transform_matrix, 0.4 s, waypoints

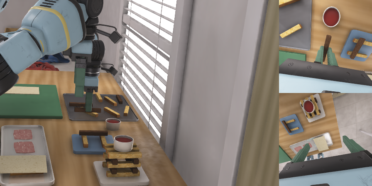R 434 -316 278, 0 0 -100, -1 -100 0, 110. L 495 101 80, 0 0 -100, 2 -100 0, 14. Base. Camera 378 -1410 589, 18 94 -28, 98 -16 10
right matrix: 1.000 -0.009 -0.004 0.434 -0.009 -1.000 -0.002 -0.316 -0.004 0.002 -1.000 0.278; gripper: 0.110
left matrix: 1.000 0.019 0.004 0.495 0.019 -1.000 0.005 0.101 0.004 -0.005 -1.000 0.080; gripper: 0.014
base: 0.000 0.000 0.000

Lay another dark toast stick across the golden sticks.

right matrix: 1.000 -0.009 -0.004 0.434 -0.009 -1.000 -0.001 -0.316 -0.004 0.001 -1.000 0.278
left matrix: 0.999 0.032 0.003 0.506 0.032 -0.999 0.000 -0.050 0.003 0.001 -1.000 0.085; gripper: 0.012
